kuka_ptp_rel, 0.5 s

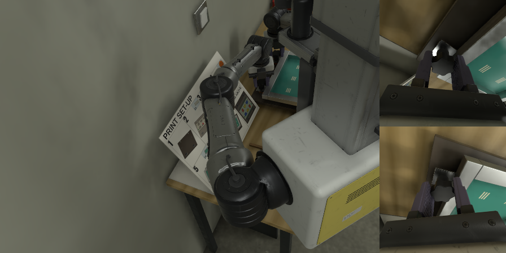R joints 67 31 -63 57 66 -91 49, 669 -310 82, 0 0 -100, -47 -88 0, 35. L joints 81 -16 -98 45 87 -80 34, 565 -163 83, 0 0 -100, -46 -89 0, 35. Torso joints 319. Base. Camera -281 374 1041, 64 -15 -75, -44 -87 -20

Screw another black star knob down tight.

R: PTP_REL {A1 -1.02, A2 -0.49, A3 2.34, A4 -0.08, A5 -1.94, A6 -0.84, A7 32.84}
R: GRIP(24.4)
L: PTP_REL {A1 0.15, A2 -0.23, A3 -0.70, A4 -0.34, A5 0.72, A6 0.47, A7 -33.08}
L: GRIP(23.9)
SET_torso({t1 1.2})
